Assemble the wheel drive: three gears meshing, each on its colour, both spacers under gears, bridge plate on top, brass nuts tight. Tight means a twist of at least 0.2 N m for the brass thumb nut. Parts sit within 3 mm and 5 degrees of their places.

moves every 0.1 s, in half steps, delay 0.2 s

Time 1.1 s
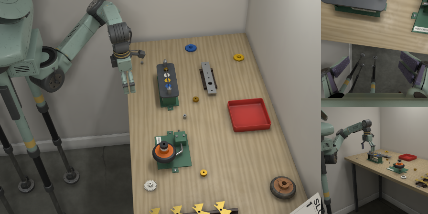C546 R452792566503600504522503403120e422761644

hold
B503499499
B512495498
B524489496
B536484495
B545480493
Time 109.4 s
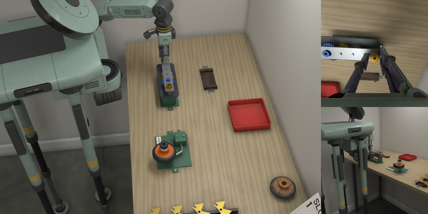C546 R489802615500600500477500597030e407765643

R500500500501390498500e497502501
R500500500500390500500e504510506
R500500500500386500500e505508504
R502500501500388500500e500498500
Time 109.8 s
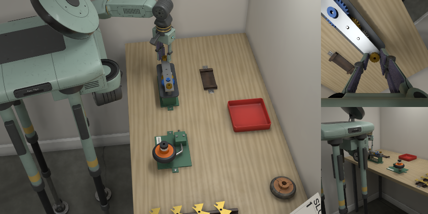C546 R489802615500600500414500550030e405762641

R500500500500390500500e497494496
R500500500498386499500e498500499
R500500500500386500500e500500500
R500500500500388500500e496496498
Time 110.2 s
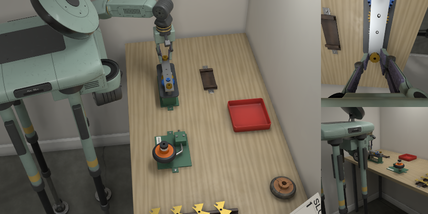C546 R489802615500600500404500472030e405762641

R500500500500390500500e500500500
R499500502500390500500e501504503
R499500502500388500500e503506504
R500500500500386500500e501504503
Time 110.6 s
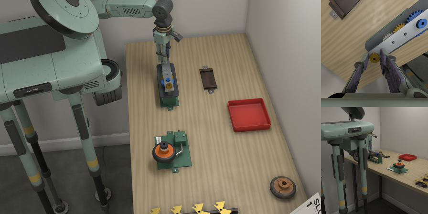C546 R489802615500600500456500410030e405762641

R500500500500388500500e499498497
R500500500500388500500e495494496
R500500500500390500500e498498499
R500500500500388500500e500500500
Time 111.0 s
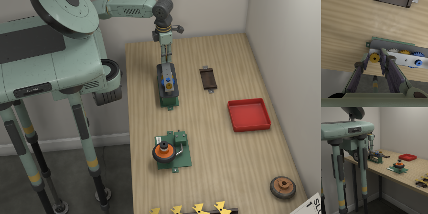C546 R489802615500600500536500407030e405762641

R500502500500388500500e503506504
R500500500500386500500e501504503
R500500500500388500500e498498499
R498500499500390500500e500502500
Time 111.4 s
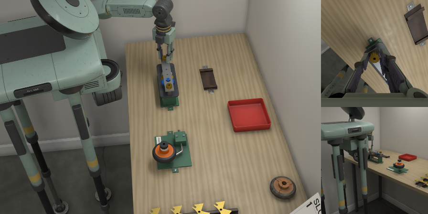C546 R489802615500600500588500452030e405762641

R498500499500410500500e500500500
R500500500500438500484e500500500
R500500500500488500500
R500500500500538500500
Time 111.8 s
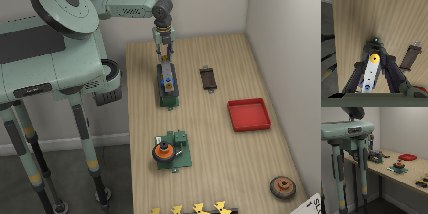C546 R489802615500600500593500536030e405763641

R502500501500578500500e516528517
R500500500500600500500e510520511
R500500500500610500500e506510505
R500500500500612500500e502502501
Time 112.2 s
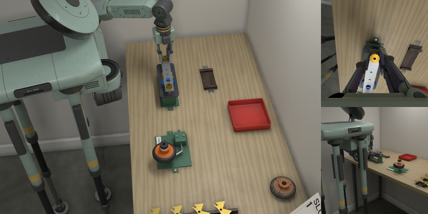C546 R489802615500600500598500518024e407766643

R500500500500616500500e500500500
R500500500500614500500e504502502
R500500500500614500500e503506504
R500500500500614500500e500500500
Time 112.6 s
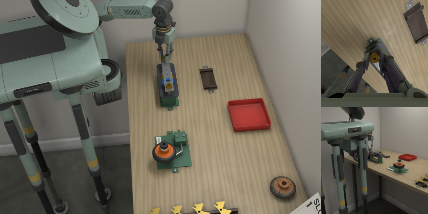C546 R489802615500600500581500441024e408768644

R500500500500614500500e496490494
R500500500500612500500e497494496
R500500500500612500500e502502501
R500500500500614500500e503506504
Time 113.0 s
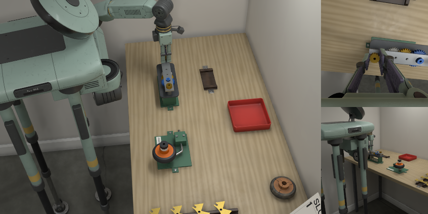C546 R489802615500600500510500401024e407767644

R500500500500612500500e502500501
R500500500500614500500e500498500
R500500500500614500500e502502501
R500500500500614500500e504506502
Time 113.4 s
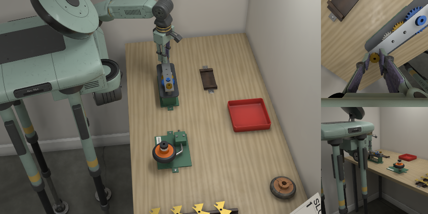C546 R489802615500600500434500424024e408768644

R500500500500614500500e500500500
R500500500500614500500e497492496
R500500500500616500500e497492496
R500500500500614500500e500500500
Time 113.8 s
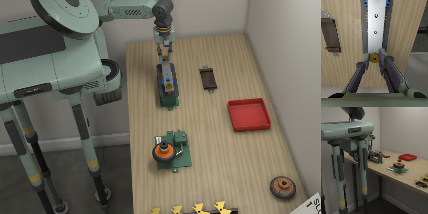C546 R489802615500600500400500497024e408768644

R500500500501614498500e501506503
R500500500500612500500e500500500
R500500500500616500500e505510504
R500500500500610500500e506514507
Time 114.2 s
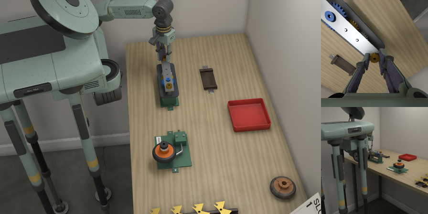C546 R489802615500600500430500572024e408768644

R500500500500592500500e510522511
R500500500500568500500
R502500501500538500500
hold
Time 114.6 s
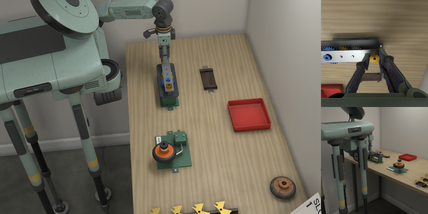C546 R489802615500600500500500600024e409771645

hold
hold
R500500500500474500510
R500500500500446500506e479466483
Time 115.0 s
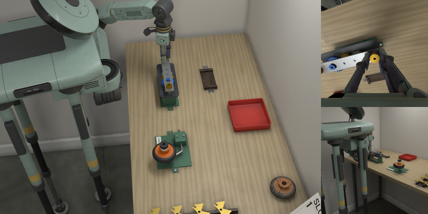C546 R489802615500600500518500598024e411774647

R500500500500418500500
R500498500501398498500e469440468
R500498500501390498500e480458477
R500500500500386500500e492482489
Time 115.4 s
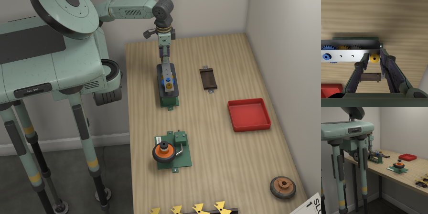C546 R489802615500600500483500599030e408768644

R502502501498386499500e501506503
R502500501498386499500e501506503
R500498500500388500500e498498499
R500500500500388500500e499496497
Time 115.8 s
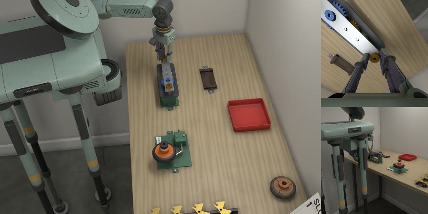C546 R489802615500600500416500555030e405763641

R500500500500388500500e500500500
R500500500500390500500e502508505
R500500500500390500500e501504503
R500500500500386500500e498498499
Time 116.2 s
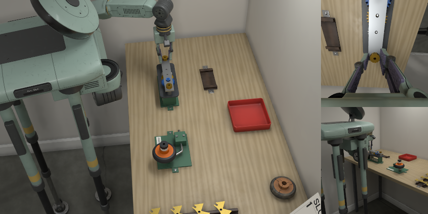C546 R489802615500600500403500475030e405762641

R500500500500386500500e498498499
R500500500500388500500e500500500
R500500500500390500500e497496496
R500500500500386500500e502502501
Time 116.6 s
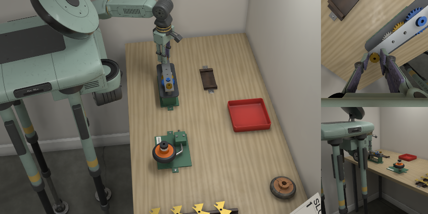C546 R489802615500600500453500412030e405762641

R499500502500388500500e501504503
R499500502500388500500e501504503
R500500500500388500500e500500500
R501500498500386500500e497494496
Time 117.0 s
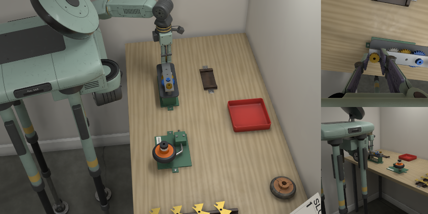C546 R489802615500600500532500405030e405763641

R500500500500388500500e495494496
R498500499500388500500e497502501
R500500500500386500500e502508505
R500500500500392500500e502508505
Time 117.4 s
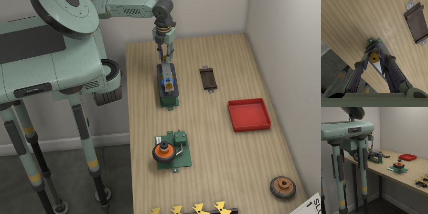C546 R489802615500600500591500459030e405762640

R500500500500408500500e501504503
R500500500500438500484
R500500500500488500500
R500500500500536500500
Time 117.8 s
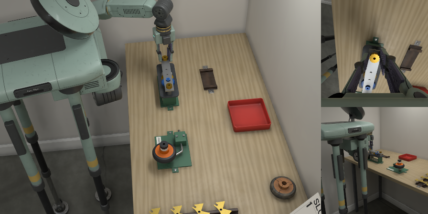C546 R489802615500600500594500534030e405763641

R500500500500578500500
R500500500500602500500e516534518
R500500500500610500500e505508504
R500500500500612500500e498498499
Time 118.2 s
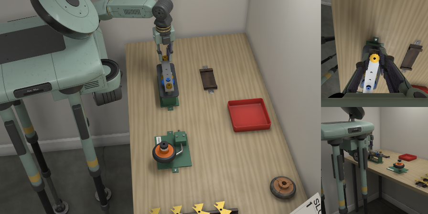C546 R489802615500600500599500517024e407766643

R500500500500614500500e504504502
R500500500500612500500e503506504
R500500500500614500500e500500500
R500500500500614500500e495492496
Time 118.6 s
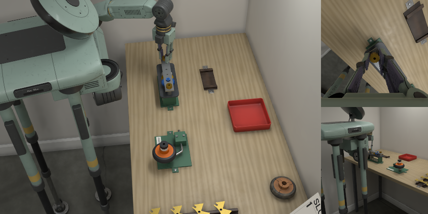C546 R489802615500600500580500440024e408768644

R500500500500614500500e495492496
R500500500500614500500e500500500
R500500500500614500500e504504502
R500500500500612500500e502502501
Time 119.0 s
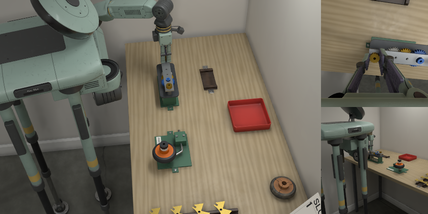C546 R489802615500600500520500402024e407767644

R500500500500616500500e500500500
R500500500500614500500e502502501
R500500500500612500500e504504502
R500500500500612500500e500500500
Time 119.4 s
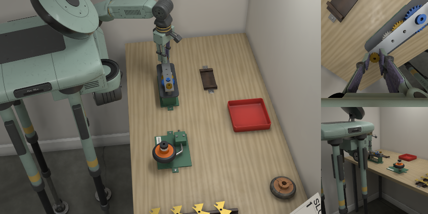C546 R489802615500600500433500426024e408768644

R500500500500614500500e495492496
R500500500500614500500e495492496
R500500500500612500500e500500500
R500500500500614500500e503506504
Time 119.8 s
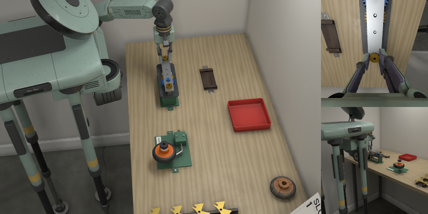C546 R489802615500600500400500500024e408768644

R500500500500612500500e502502501
R500500500500614500500e500500500
R500500500500614500500e506512507
R500500500500610500500e509516509
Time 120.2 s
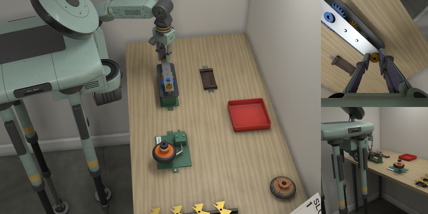C546 R489802615500600500432500573024e408768644

R500500500500592500500e508512506
R500500500500568500500
R500500500500538500500
hold
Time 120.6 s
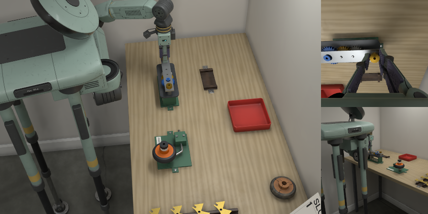C546 R489802615500600500502500600024e409770645

hold
R500500500500500500500
R500500500500496500510e495494497
R500500500500476500506e487478490
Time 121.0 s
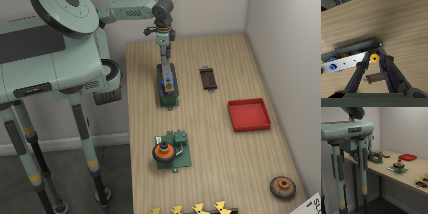C546 R489802615500600500518500598024e410773646

R500500500500450500500
R500500500500420500500
R500500500500398500500
R500500500501390498500e481466480
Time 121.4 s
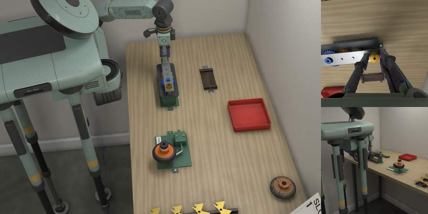C546 R489803615500600500494500600030e408769644

R500498500501388498500e494492495
R500500500500384500500e503506504
R502500501498384499500e505508504
R502500501500386500500e500500500
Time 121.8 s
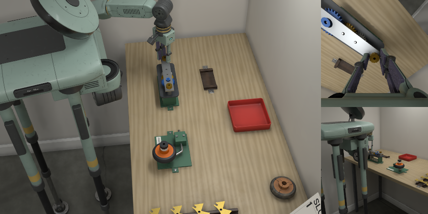C546 R489802615500600500424500565030e405762641

R500500500500388500500e497494496
R500500500500386500500e498498499
R500500500500388500500e500500500
R500500500500386500500e503506504
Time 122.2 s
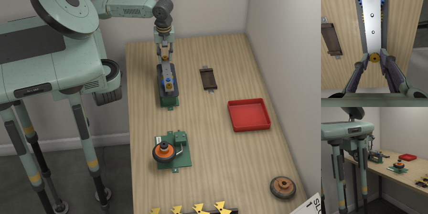C546 R489803615500600500400500497030e405762641

R500500500500388500500e499502502
R500500500500386500500e498498499
R500500500500384500500e498500499
R500500500500386500500e497502501
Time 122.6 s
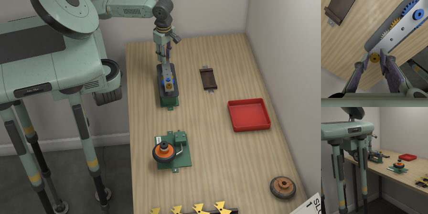C546 R489803615500600500442500418030e405763641

R500500500500386500500e502508505
R500500500500386500500e499502502
R500500500500386500500e496498498
R500500500500386500500e498498499
